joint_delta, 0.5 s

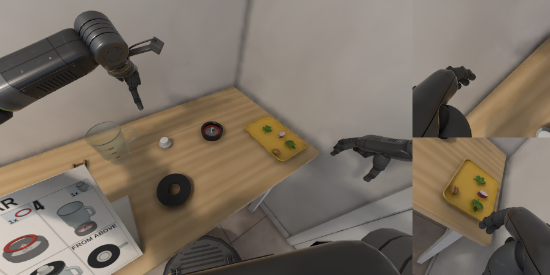R joints 126 127 -109 120 90 -75 -21, 246 -505 122, 0 0 -100, 96 27 0, 88, tips 15 -4 125, 23 99 126, 6 98 125, -10 40 66, -21 39 60. L joints 96 33 -80 96 61 -91 70, 548 129 242, 0 0 -100, -98 -18 0, 96, tips 15 28 114, 21 -122 115, 4 -122 116, -13 -122 112, -29 -118 91. Torso joints 355. Base. Head -10 49. Camera 71 -16 544, 64 -11 -76, -17 -99 0

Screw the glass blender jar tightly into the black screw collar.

R500500500498501500498499i500500500m500500500r500500500l500500500 L518614423597502345821500t500500501m500500500r500500501l500500500 B500500500
